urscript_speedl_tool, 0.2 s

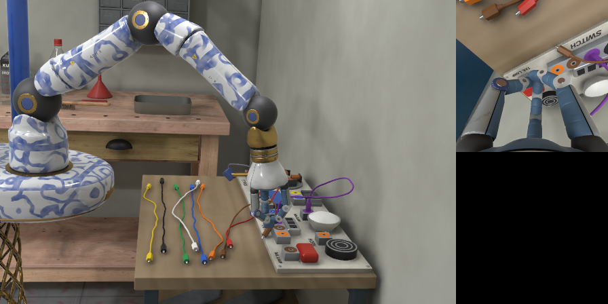R 128 486 1157, 18 98 -3, 79 -12 60, 0, tips 0 -2 141, 10 -5 143, 7 7 138. Base. Camera 562, 2 27 96, 100 -6 0

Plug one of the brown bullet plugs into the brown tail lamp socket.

speedl(in_tool([-0.091, 0.015, 0.003, -0.54, 0.34, -0.39]), a=5)
rq_move(255)
set_thumb([0.000, -0.081, 0.062])
set_index([0.106, 0.063, 0.098])
set_middle([-0.096, 0.053, 0.085])
set_base([0.000, 0.000, 0.00])
